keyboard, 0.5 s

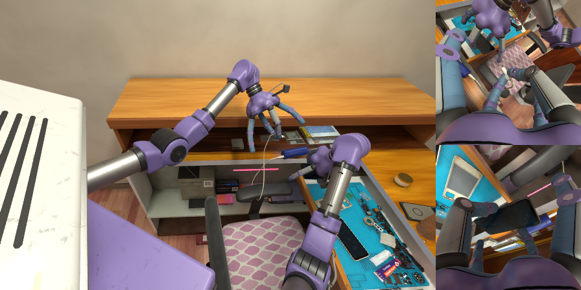R 449 684 525, 5 94 35, -27 -32 91, 67, tips 0 -43 177, 116 0 176, 2 44 178, -115 0 177. L 245 508 566, 49 66 -56, 11 -69 -72, 1, tips 0 9 177, 115 0 177, 0 -11 178, -116 0 177. Camera 852, 2 71 71, 100 -2 0

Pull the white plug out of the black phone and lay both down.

R> d56 f94 s42 k13 l9 x15 L> d2 f15 s5 i8 e13 l10 x1
